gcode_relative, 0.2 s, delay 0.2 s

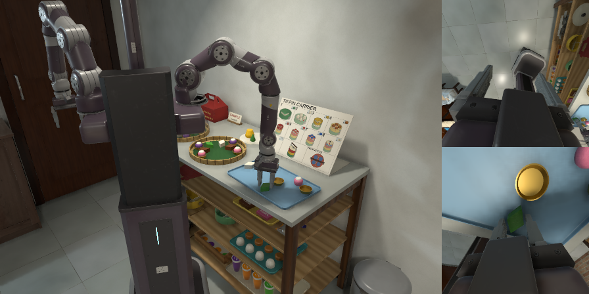R -44 -478 34, 0 1 -100, -54 -84 -1, 42. L 313 364 270, 0 0 -100, 27 -96 0, 94. Base. Camera -1199 -86 790, 89 -15 -43, -18 -98 -3

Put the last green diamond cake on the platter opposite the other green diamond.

T1 G91 G1 X-0.1 Y-0.3 Z-1.6 A0.2 B-0.1 C0.0 S32.0
